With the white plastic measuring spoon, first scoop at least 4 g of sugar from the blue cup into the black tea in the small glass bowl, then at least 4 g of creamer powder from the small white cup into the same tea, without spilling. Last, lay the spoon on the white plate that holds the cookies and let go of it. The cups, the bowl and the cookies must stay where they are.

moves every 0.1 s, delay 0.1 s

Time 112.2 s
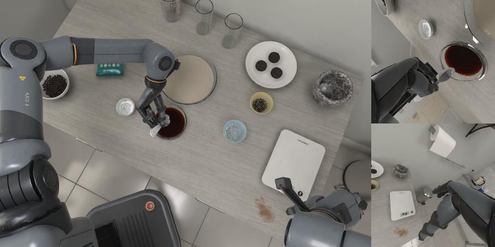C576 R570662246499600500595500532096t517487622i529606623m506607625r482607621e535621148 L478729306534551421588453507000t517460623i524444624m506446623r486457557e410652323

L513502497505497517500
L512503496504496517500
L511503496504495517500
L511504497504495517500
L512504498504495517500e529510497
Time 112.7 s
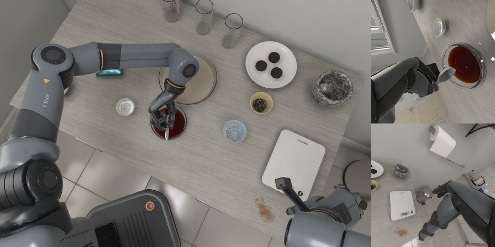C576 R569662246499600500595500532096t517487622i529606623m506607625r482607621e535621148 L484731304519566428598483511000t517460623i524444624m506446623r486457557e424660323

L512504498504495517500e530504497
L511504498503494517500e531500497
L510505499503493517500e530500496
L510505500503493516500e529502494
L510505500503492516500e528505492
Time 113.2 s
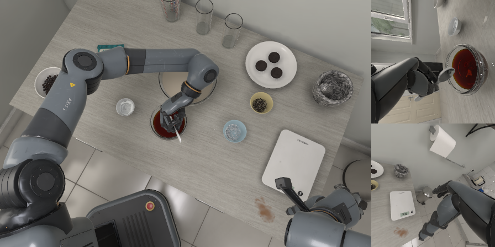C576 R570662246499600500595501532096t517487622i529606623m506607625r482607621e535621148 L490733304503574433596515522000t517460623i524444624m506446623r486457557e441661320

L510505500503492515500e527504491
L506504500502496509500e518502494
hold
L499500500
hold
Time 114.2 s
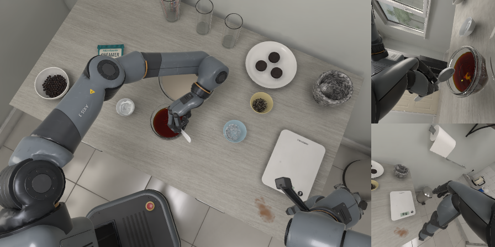C576 R570662246499600500595501532096t517487622i529606623m506607625r482607621e535620148 L493735304496576436590531530000t517460623i524444624m506446623r486457557e448662318

hold
hold
hold
Li500507497m500507497
hold
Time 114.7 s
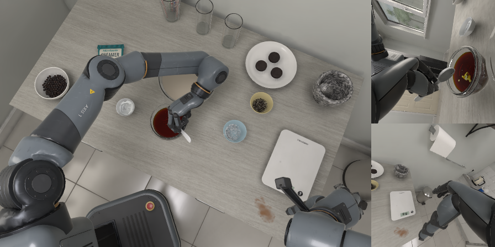C576 R569662246499600500595501532096t517487622i529606623m506607625r482607621e535621148 L493735304496576436590531530000t517460623i524444624m506446623r486457557e448662318

hold
hold
hold
hold
hold
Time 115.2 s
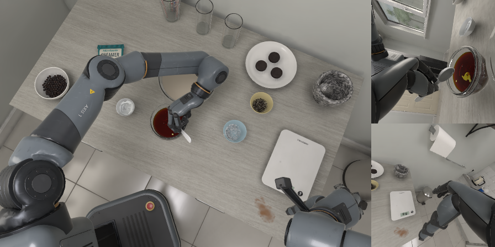C576 R569662246499600500595501532096t517487622i529606623m506607625r482607621e535620148 L493735304496576436590531530000t517460624i524445624m506446623r486457557e448662318

hold
hold
hold
hold
hold
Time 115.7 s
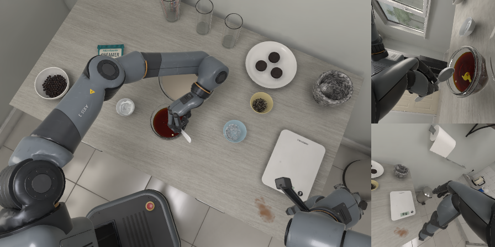C576 R569662246499600500595501532096t517487622i529606623m506607625r482607621e535620148 L493735304496576436590531530000t517460624i524445624m506446623r486457557e448662318

L485489504496504498500e489488508
L469480509492508495500e478475515
L460481512491509493500
L457488513491510492500
L455494514491510492500
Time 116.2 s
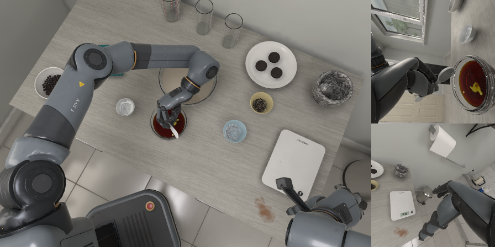C576 R569662246499600500595501532096t517487622i529606623m506607625r482607621e535620148 L479728308494570429595525517000t517460624i524445624m506446623r486457557e436652324

L456496515491510491500
L456499515491509491500
L456501515491509490500
L458502515491509490500
L460504515491508490500
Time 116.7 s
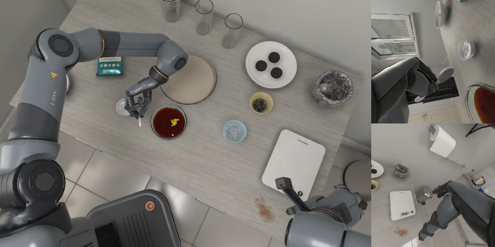C576 R570662246499600500595501532096t517487622i529606623m506607625r482607621e535620148 L455727316493558419600508497000t517460624i524445624m506446623r486457557e422644326

L462507514491507489500
L466509514491507489500
L471512513491506488500
L477513510491505489500
L487509506495503493500
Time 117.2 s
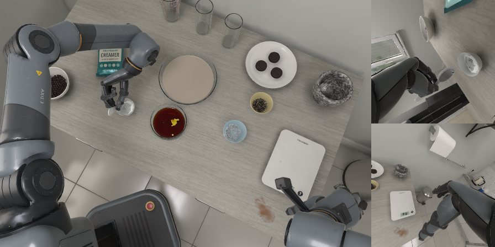C576 R569662246499600500595501532096t517487622i529606623m506607625r482607621e535620148 L436732323493544411598485485000t517460624i524445624m506446623r486457557e415642325

hold
hold
hold
hold
hold
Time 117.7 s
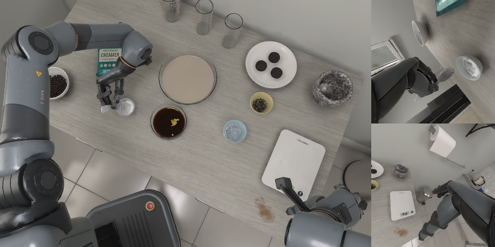C576 R570662246499600500595501532096t517487622i529606623m506607625r482607621e535620148 L434733324494542409597480484000t517460624i524445624m506446623r486457557e414642325

hold
hold
hold
hold
L500502500
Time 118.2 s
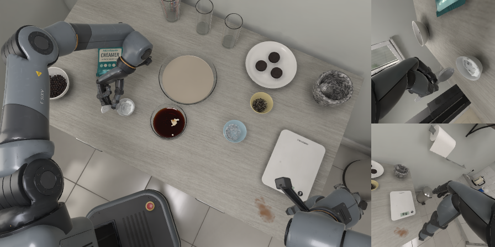C576 R569662246499600500595501532096t517487622i529606623m506607625r482607621e535620148 L434733324494542410597480484000t517460624i524445624m506446623r486457557e414642325

L501514501500501502500
L503525502500501504500
L505523502500500503500
L504516501
L497508500
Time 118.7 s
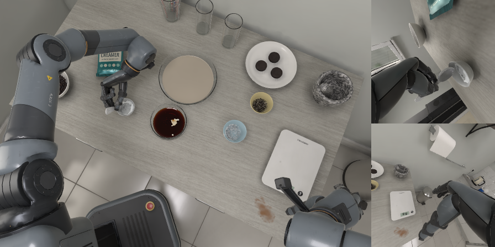C576 R570662246499600500595501532096t517487622i529606623m506607625r482607621e535620148 L436742324491541409597484484000t517460624i524445624m506446623r486457557e420652324

L491502500
L489500501
L490500501
L495501500500500499500
L500503500500500498500
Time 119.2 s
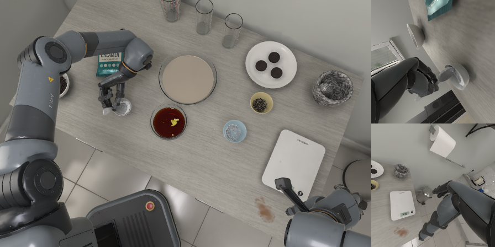C576 R569662246499600500595501532096t517487622i529606623m506607625r482607621e535620148 L431743325492542410597484483000t517460624i524445624m506446623r486457557e417651324

L502503500500500496500
L502503499499500494500
L503501499499500493500
L505501500499500493500
L505501500499500493500
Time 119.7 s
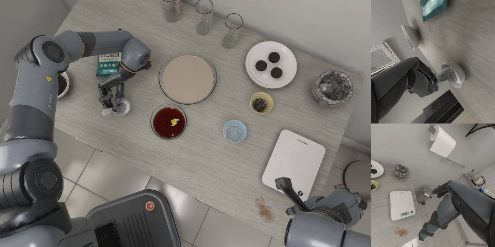C576 R569662246499600500595501532096t517487622i529606623m506607625r482607621e535620148 L433745325496541409595474484000t517460624i524445624m506446623r486457557e416650324

L504501499500500492500
L504500499500500491500
L504499500499500490500
L501500500498500490500
L499500500498500489500
